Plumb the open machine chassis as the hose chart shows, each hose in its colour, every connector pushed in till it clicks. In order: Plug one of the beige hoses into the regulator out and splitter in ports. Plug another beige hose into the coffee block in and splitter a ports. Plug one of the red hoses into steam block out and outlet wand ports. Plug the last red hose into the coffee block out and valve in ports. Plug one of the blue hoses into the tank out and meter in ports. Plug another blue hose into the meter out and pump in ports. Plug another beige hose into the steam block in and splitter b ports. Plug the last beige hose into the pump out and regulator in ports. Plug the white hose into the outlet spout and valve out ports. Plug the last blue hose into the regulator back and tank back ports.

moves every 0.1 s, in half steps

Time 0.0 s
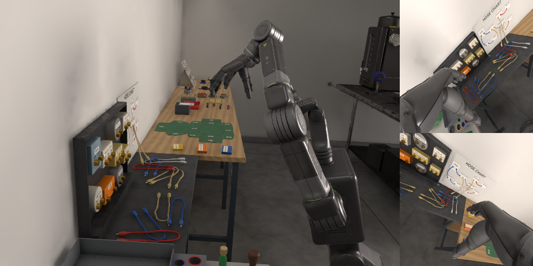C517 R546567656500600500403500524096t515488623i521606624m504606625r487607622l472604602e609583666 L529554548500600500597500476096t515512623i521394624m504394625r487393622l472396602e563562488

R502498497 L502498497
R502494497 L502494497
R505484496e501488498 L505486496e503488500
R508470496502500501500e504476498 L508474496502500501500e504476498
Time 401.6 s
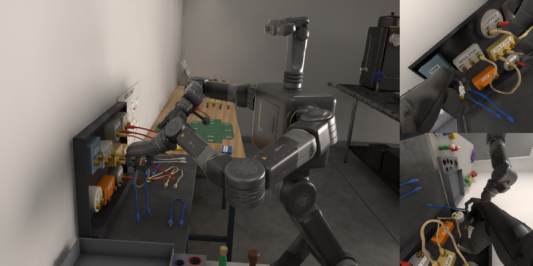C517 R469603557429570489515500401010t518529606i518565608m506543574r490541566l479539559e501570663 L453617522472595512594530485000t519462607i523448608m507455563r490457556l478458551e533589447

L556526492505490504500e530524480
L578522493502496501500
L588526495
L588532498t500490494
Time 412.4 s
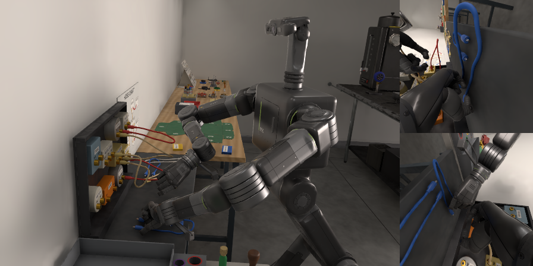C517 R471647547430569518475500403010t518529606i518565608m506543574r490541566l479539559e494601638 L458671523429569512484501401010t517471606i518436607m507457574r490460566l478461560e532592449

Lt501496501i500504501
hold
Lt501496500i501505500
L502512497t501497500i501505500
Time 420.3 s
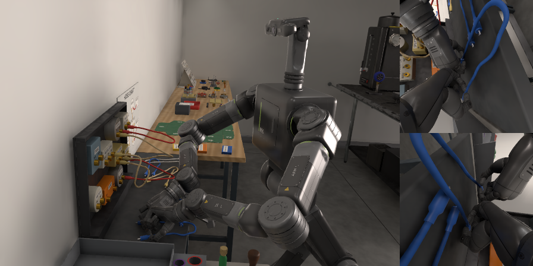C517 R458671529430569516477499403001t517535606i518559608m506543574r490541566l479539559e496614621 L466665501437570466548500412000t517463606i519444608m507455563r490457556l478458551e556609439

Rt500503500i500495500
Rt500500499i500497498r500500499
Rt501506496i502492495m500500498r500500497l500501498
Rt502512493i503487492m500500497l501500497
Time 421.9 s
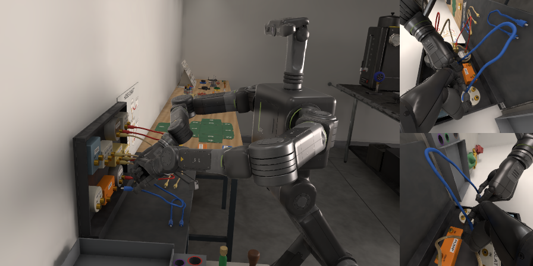C517 R451627532429570508489501401000t518540605i519551607m506545563r490542556l478542551e486587630 L453623503428569492510499401000t517463606i518444608m507455563r490457556l478458551e545569433

R481416509500490500500t501506497r500501499e495438516 L458428506500522500500e478490513
R475400507500490500500e497432518 L450422507501522498500
R473400510500492500500e498434516 L451440509501516498500
R473398510500494500500 L457456508
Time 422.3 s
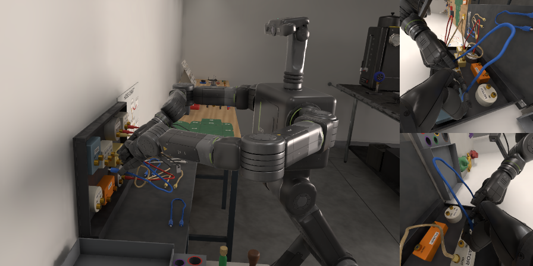C517 R446607533428569504496501400000t518540606i519551607m506545563r490543556l478542551e485573633 L442610504428570501498500400000t517463606i520444608m507455562r490457556l478458551e540568437

R478416509500496500500 L474480505m500500501
R485432506 L490488503
R492462504
R499484502
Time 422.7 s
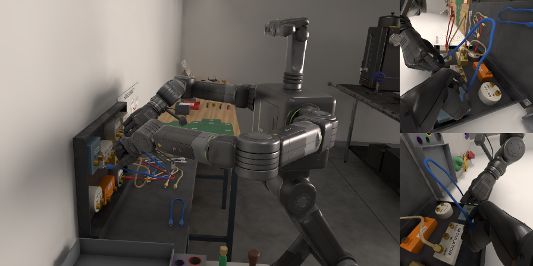C517 R443596534428570503497501400000t518540606i519551607m506545563r490543556l478542551e485565634 L440608505428570501498500400000t517463606i520444608m507455563r490457556l478458551e537568439

hold
hold
R505518494 L508518493
R512540487 L514538485
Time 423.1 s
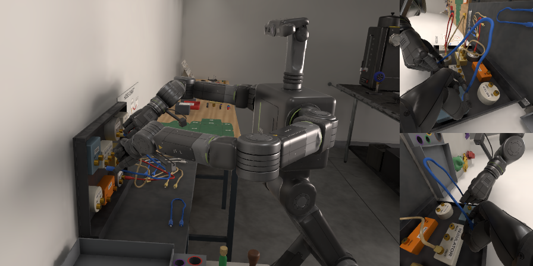C517 R443598533428570503497501400000t518540606i519551607m506545563r490543556l478542551e485566634 L441611504429570501498500400000t517463606i520444608m507455563r490457556l478458551e537568439

R521566478 L522556477
R527580477 L527562473e526532482
R534590481 L535570476e529532481
R537590487 L539572484e526532485
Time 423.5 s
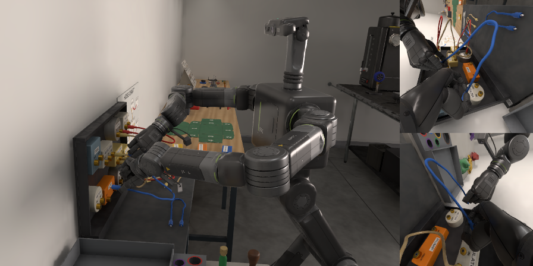C517 R449615529428570503497501400000t518540606i519551607m506545563r490543556l478542551e485575630 L446625499428570501498500400000t517463606i520444608m507455563r490457556l478458551e543575435

R540594497 L544576495e529534484
R542592504 L546574502e523532489
R545592513 L547572507e523524489
R546588519497498500500 L546568515e518522493
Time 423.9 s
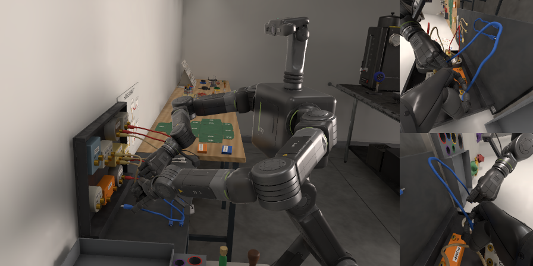C517 R457635530428570503497501400000t518540606i519551607m506545563r490543556l478542551e487588630 L455640499428570501498500400000t517463606i520444608m507455563r490457556l478458551e548581433

R542586524 L545560521500502500500e508518499
R535584526 L538554526e500514503
R519580529 L521552528e487512510
R500578530 L503554530
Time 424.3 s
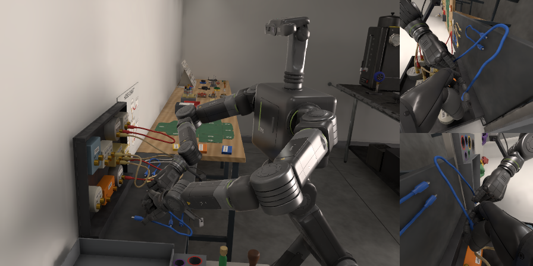C517 R463652535428570501498500400000t518540606i519551607m506545563r490543556l478542551e492600634 L461652504428570502497500400000t517463606i520444608m507455563r490457556l478458551e548584433

R474564528 L479548522
R458554523 L462542514
R459548515 L465536507
R475548507t501507497i501494497 L478532503
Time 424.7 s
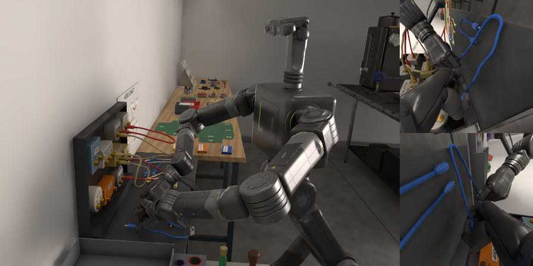C517 R455664539428570502498500400000t518540606i519551607m506545563r490543556l478542551e495605637 L455661506428570502497500400000t517463606i520444608m507455563r490457556l478458551e544593439

R490538503t501509496i501493496 L490518500
R500528500t502510494i502491494e503512492
R502518501t502512493i501489493 L502496501500500503500
R502512501t502513492i500489493
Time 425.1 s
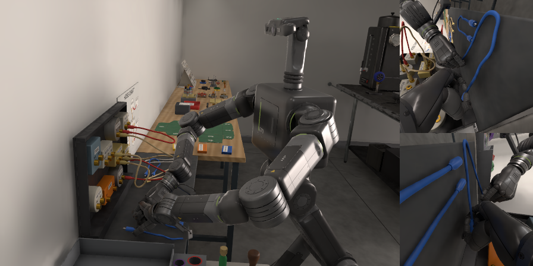C517 R455670539428570501498500400000t517541606i520551607m506545563r490543556l478542551e496608636 L454663506428569502497500400000t517463606i520444608m507455563r490457556l478458551e544597440

R502506501t503514491i502487491 L502498501
Rt503512493i502489493m500501498r500501499l500501499
Rt502507496i501494496m500501497r500501498l500501498
Rt502501499i501498499r500501498
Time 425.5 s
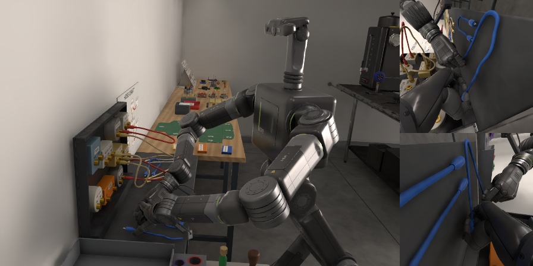C517 R455671539428570501498500400000t516541606i519551607m506546560r490544554l478543549e496608635 L454663506428569502497500400000t517463606i520444608m507455563r490457556l478458551e544597440

R502498501t501500499i500500499m500500501r500500501l500499501
Rt501499499i501500500m500499503
Rt499492503i499508503m500499505l501499503
Rt497480507i497523506m500498508r500498504l501498506
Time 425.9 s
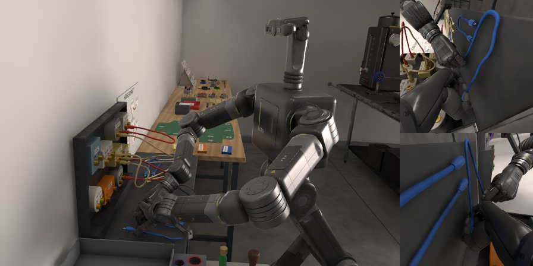C517 R455671539428570501498500400000t516535608i519555609m506545564r490543556l478542552e496608635 L454663506428569502497500400000t517463606i520444608m507455563r490457556l478458551e544597440

Rt498473506i496530505m500499510r500496508l501497506
Ri496526504m500499508r500498508l501498506
Rt498487500i497518501m500500505r500499505l501499504
R502496501t499493500i498510500
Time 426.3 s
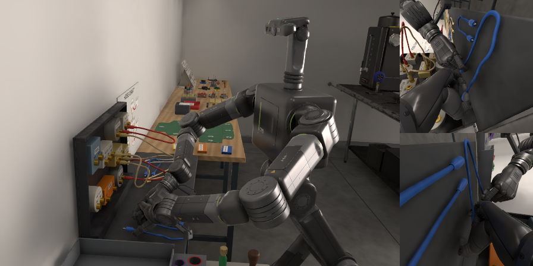C517 R455670539428570501498500400039t513511612i514587614m506543574r490540565l479539559e496608635 L454663506428569502497500400000t517463606i520444608m507455563r490457556l478458551e544597440

R504476501t499495500r500500502l500500501
R507454500t502499500i500498500
R510444500t502502500i501494500
R512450501t502503500i501494500
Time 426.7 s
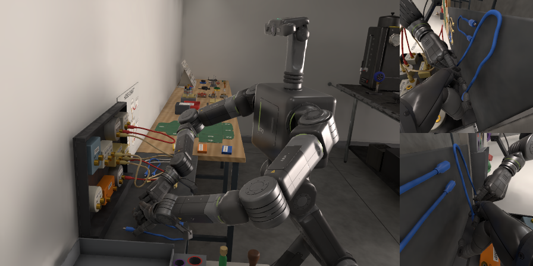C517 R456662539428570501498500400040t515510612i515585613m506543574r490540566l479539560e495605637 L454663506428569502497500400000t517463606i520444608m507455563r490457556l478458551e544597440

R510468500i501496500
Ri500498500
hold
hold
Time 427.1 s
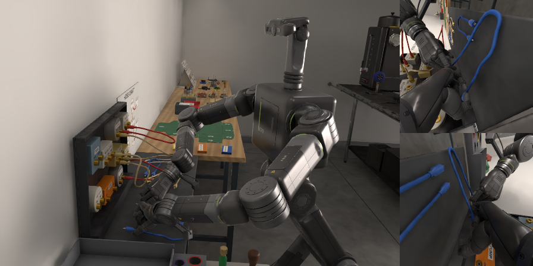C517 R457660539428570501498500400037t515511612i515582613m506543574r490540566l479539560e494603637 L454663506428569502497500400000t517463606i520444608m507455563r490457556l478458551e544597440

hold
R500506513
R502514524
R502522531502502501500
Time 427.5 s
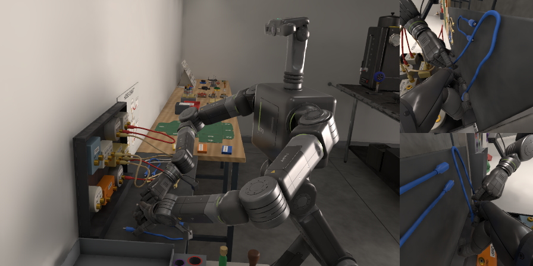C517 R457662542428569502498500400037t515511612i515582613m506543574r490540566l479539560e495604639 L454663506428569502497500400000t517463606i520444608m507455563r490457556l478458551e544597440

R501524528
R500524520
R502522511
R501512506
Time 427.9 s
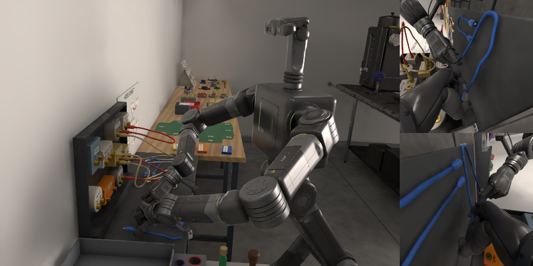C517 R457667545428569502497500400037t515511612i515582613m506543574r490540566l479539560e498606642 L454663506428569502497500400000t517463606i520444608m507455563r490457556l478458551e544597440

hold
hold
hold
Rt500496507i500505509
Rt500492511i500510512
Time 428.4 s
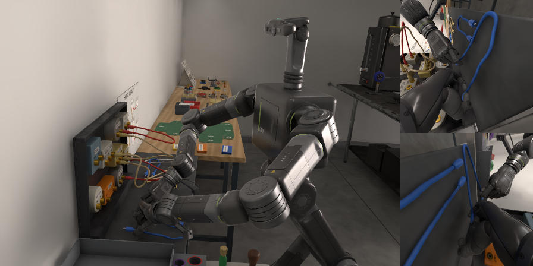C517 R456667546428569503497501400039t515510614i515584617m506543574r490540566l479539560e498606642 L454663506428569502497500400000t517463606i520444608m507455563r490457556l478458551e544597440

Rt499491510i501507509
Rt500493505i500505503
hold
hold
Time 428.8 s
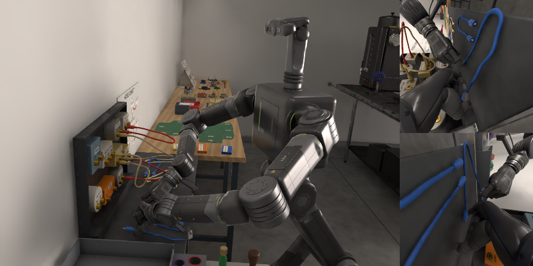C517 R456667545428569503497501400054t515500624i515594625m506543574r490540566l479539560e498606642 L454663506428569502497500400000t517463606i520444608m507455563r490457556l478458551e544597440

hold
hold
R502496497
R502494487
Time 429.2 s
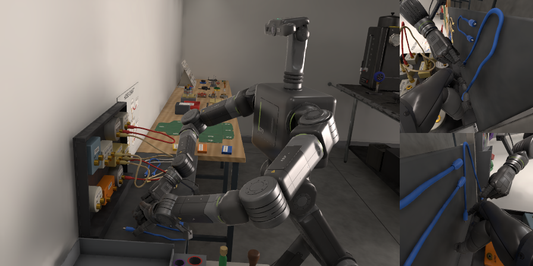C517 R457667545428569502497501400054t515499624i515594625m506543574r490540566l479539560e498606642 L454663506428569502497500400000t517463606i520444608m507455563r490457556l478458551e544597440

R501486481e489492484
R501474481498500499500e485484486
R505464484
R512462484
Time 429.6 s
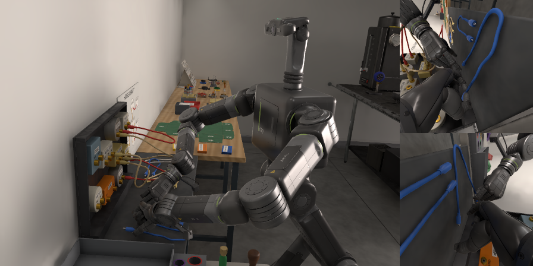C517 R457662541428570502497500400054t515499624i515594625m506543574r490540566l479539560e495604639 L454663506428569502497500400000t517463606i520444608m507455563r490457556l478458551e544597440

R511468488
R508482493
hold
hold
hold
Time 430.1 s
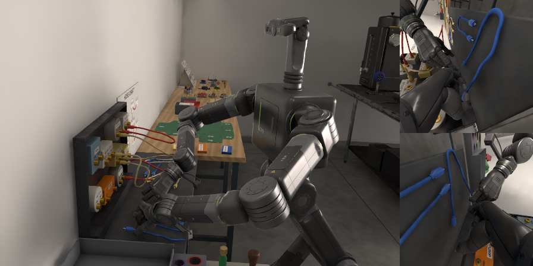C517 R458659540428570502497500400054t515499624i515594625m506543574r490540566l479539560e494603638 L454663506428569502497500400000t517463606i520444608m507455563r490457556l478458551e544597440

R501504496t500504499i501495498
R501510488500504500500t500509495i500489490
R501512486500510500500t500512487i501487484
R501512488499514502500t500511484i501489485
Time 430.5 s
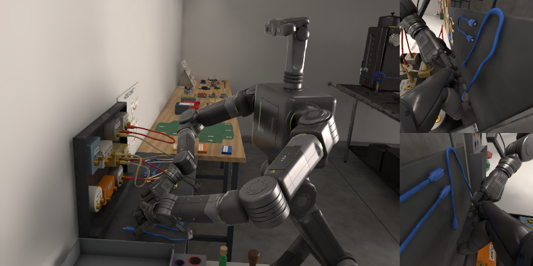C517 R458661537429570505493500400035t516512615i516580612m506543574r490540566l479539560e494605635 L454663506428569502497500400000t517463606i520444608m507455563r490457556l478458551e544597440

R500510490499518502500t501509488i502490492
R499510492500520500500t501511494i501490498
R500508493500518500500t501510498i501489500
R503508492500518500500t501511499i500495500
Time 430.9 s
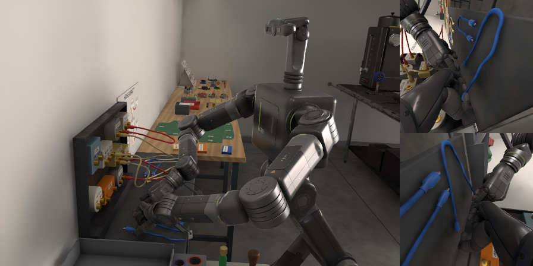C517 R458664536430570514480500402016t517524607i517567608m506543574r490540566l479539560e495610630 L454663506428569502497500400000t517463606i520444608m507455563r490457556l478458551e544597440

R502508494502520501500t500504500i500499500
R500508493502520501500t500498499i501497498m500500499r500500499l500500499
R501510496500518500500t500496500i500498500m500501500r499500500l500501500
R500510497500518500500t500502500m500501500e503512472
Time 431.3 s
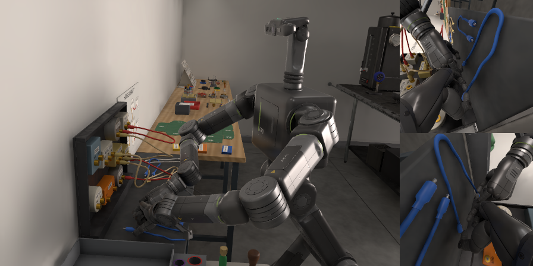C517 R458666535432570524466500406015t517524606i518565607m506544574r490540566l478539559e497614624 L454663506428569502497500400000t517463606i520444608m507455563r490457556l478458551e544597440

R501510498499518502500m500500501e503512475
R503510500499518502500t501504500l501500500
R503510502500516500500t501504498i501494497m500500499r501500499l501500499
R500508503500512500500t500501500i500499500m500500499r501500500l500499500
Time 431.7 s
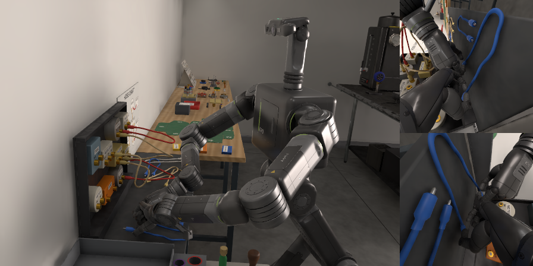C517 R458668535436569532455500411008t518530606i518562606m506544574r490540566l479539559e498617619 L454663506428569502497500400000t517463606i520444608m507455563r490457556l478458551e544597440

R500506503500510500500t500502499i500497499r500500499
R502506501500508500500t500499501i500502501m500500501r500500501
R502506501500506500500
R502506501500506500500
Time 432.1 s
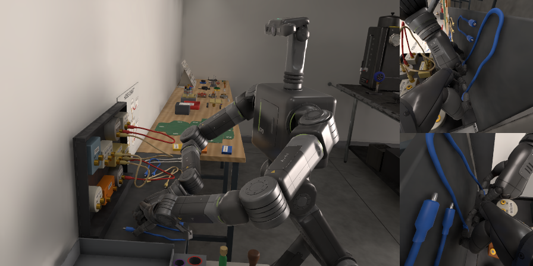C517 R458670535437569536451500413009t518530606i518564607m506544574r490540566l478539560e499619617 L454663506428569502497500400000t517463606i520444608m507455563r490457556l478458551e544597440

R502506501
R502506501
R500506503
R502506501
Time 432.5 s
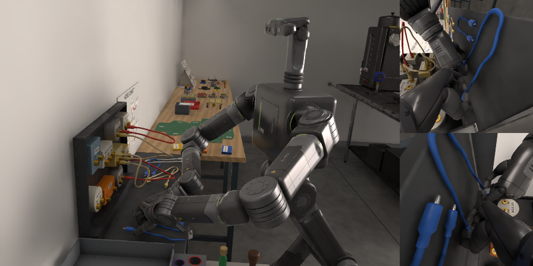C517 R458671535438569536449500414009t517530606i518564607m506544575r490540566l478539560e499619616 L454663506428569502497500400000t517463606i520444608m507455563r490457556l478458551e544597440

hold
Ri499501501
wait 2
Rt501505501i500496501
hold
Rt501504500i500495500
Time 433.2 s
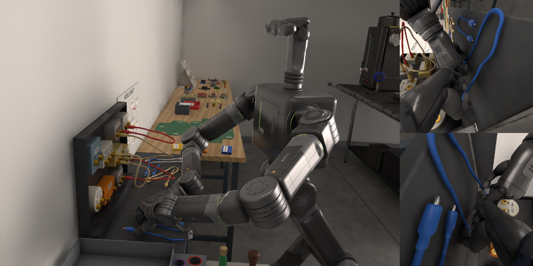C517 R458671535438569536450499414005t517533607i518562608m506544575r490540566l478539560e499619616 L454663506428569502497500400000t517463606i520444608m507455563r490457556l478458551e544597440

Rt501502500i501495500
Ri501495500
Rt501502500i501495500
Rt501502500i501495500
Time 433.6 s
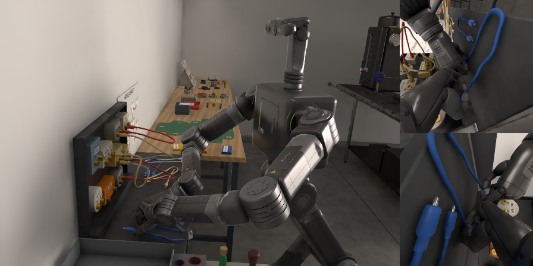C517 R458671535438569536450499414001t517535606i518558608m506544575r490540566l478539560e499619616 L454663506428569502497500400000t517463606i520444608m507455563r490457556l478458551e544597440

Rt500503500i500495500
Rt501500499i500498499r500500499
Rt501506496i501493496m500500497r500500497l501501498
Rt502513492i503487492
